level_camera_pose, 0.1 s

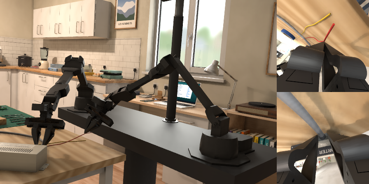R -353 344 991, -2 81 -58, 100 -2 -5, 21. L -211 322 1164, -55 70 -46, 82 34 -46, 0. Camera 379, 1 11 99, 100 -6 0
R412586498498581442600498495021 L447581541445570454582534454000

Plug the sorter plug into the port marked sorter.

R412586497497581441600498492011
